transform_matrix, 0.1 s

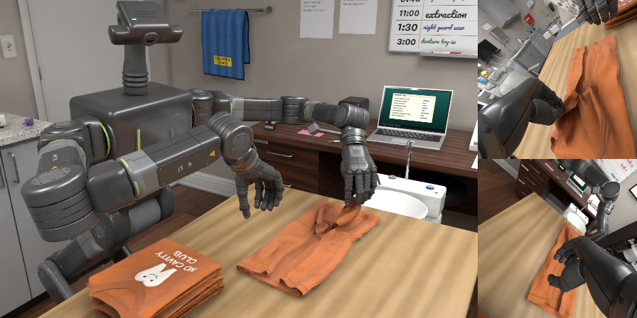R 417 -39 121, 0 0 -100, 0 100 0, 34, tips 15 22 124, 21 71 125, 4 72 125, -13 72 122, -27 74 109. L 548 202 77, 9 -15 -98, -51 84 -17, 0, tips 13 -41 123, 22 -48 125, 2 -48 125, -12 -47 122, -28 -49 109. Base. Camera 882 -752 543, -54 77 -34, 82 57 -2
right matrix: -1.000 -0.002 -0.002 0.417 -0.002 1.000 -0.002 -0.039 0.002 -0.002 -1.000 0.121; gripper: 0.034; thumb: 0.015 0.022 0.124; index: 0.021 0.071 0.125; middle: 0.004 0.072 0.125; ring: -0.013 0.072 0.122; little: -0.027 0.074 0.109
left matrix: -0.854 -0.513 0.090 0.548 -0.521 0.841 -0.147 0.202 0.000 -0.173 -0.985 0.077; gripper: 0.000; thumb: 0.013 -0.041 0.123; index: 0.022 -0.048 0.125; middle: 0.002 -0.048 0.125; ring: -0.012 -0.047 0.122; little: -0.028 -0.049 0.109
base: 0.000 0.000 0.000

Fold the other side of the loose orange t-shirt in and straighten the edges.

right thumb: 0.015 0.023 0.125; index: 0.021 0.072 0.125; ring: -0.012 0.071 0.122
left matrix: -0.835 -0.546 0.069 0.562 -0.550 0.828 -0.110 0.201 0.003 -0.130 -0.992 0.097; thumb: 0.020 -0.074 0.105; index: 0.018 -0.028 0.114; middle: 0.005 -0.037 0.119
